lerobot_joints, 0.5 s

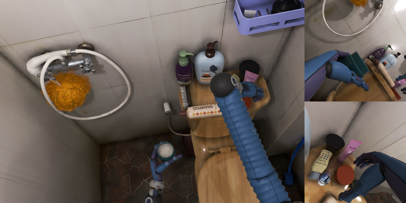R joints 47 -14 -10 73 -44 -116 82, 860 -91 823, 6 2 -100, 9 -100 -1, 99, tips 15 -16 141, 23 98 142, 6 99 143, -11 99 138. L joints 3 3 6 89 116 -28 -12, 728 215 675, 51 -83 23, -85 -53 1, 68, tips 15 -2 146, 22 -88 142, 6 -82 142, -11 -84 138. Torso joints 338. Camera 397 181 1859, 45 7 -89, -12 -98 -14
{"right_j1.pos": 47.0, "right_j2.pos": -14.0, "right_j3.pos": -10.0, "right_j4.pos": 73.4, "right_j5.pos": -44.4, "right_j6.pos": -115.7, "right_j7.pos": 82.0, "right_grip.pos": 85, "right_thumb_x.pos": 14.8, "right_thumb_y.pos": -15.7, "right_thumb_z.pos": 141.2, "right_index_x.pos": 22.7, "right_index_y.pos": 98.3, "right_index_z.pos": 142.4, "right_middle_x.pos": 5.6, "right_middle_y.pos": 98.8, "right_middle_z.pos": 142.5, "right_ring_x.pos": -10.9, "right_ring_y.pos": 99.1, "right_ring_z.pos": 137.5, "left_j1.pos": 3.0, "left_j2.pos": 3.3, "left_j3.pos": 6.0, "left_j4.pos": 89.4, "left_j5.pos": 116.4, "left_j6.pos": -28.4, "left_j7.pos": -12.4, "left_grip.pos": 58, "left_thumb_x.pos": 14.6, "left_thumb_y.pos": -2.3, "left_thumb_z.pos": 146.0, "left_index_x.pos": 22.1, "left_index_y.pos": -88.4, "left_index_z.pos": 141.8, "left_middle_x.pos": 5.9, "left_middle_y.pos": -82.1, "left_middle_z.pos": 142.3, "left_ring_x.pos": -11.2, "left_ring_y.pos": -84.3, "left_ring_z.pos": 137.6, "t1.pos": 338.0}

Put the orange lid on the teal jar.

{"right_j1.pos": 48.7, "right_j2.pos": -14.0, "right_j3.pos": -7.6, "right_j4.pos": 69.7, "right_j5.pos": -45.8, "right_j6.pos": -115.5, "right_j7.pos": 79.1, "right_grip.pos": 86, "right_thumb_x.pos": 14.9, "right_thumb_y.pos": -15.8, "right_thumb_z.pos": 141.1, "right_index_x.pos": 22.6, "right_index_y.pos": 97.6, "right_index_z.pos": 142.4, "right_middle_x.pos": 5.5, "right_middle_y.pos": 98.1, "right_middle_z.pos": 142.6, "right_ring_x.pos": -10.8, "right_ring_y.pos": 99.2, "right_ring_z.pos": 137.5, "left_j1.pos": 3.0, "left_j2.pos": 3.3, "left_j3.pos": 6.0, "left_j4.pos": 89.4, "left_j5.pos": 116.4, "left_j6.pos": -28.5, "left_j7.pos": -12.4, "left_grip.pos": 46, "left_thumb_x.pos": 13.6, "left_thumb_y.pos": -24.3, "left_thumb_z.pos": 147.0, "left_index_x.pos": 22.1, "left_index_y.pos": -67.4, "left_index_z.pos": 139.8, "left_middle_x.pos": 6.1, "left_middle_y.pos": -70.3, "left_middle_z.pos": 139.3, "left_ring_x.pos": -10.7, "left_ring_y.pos": -77.5, "left_ring_z.pos": 136.7, "t1.pos": 339.0}
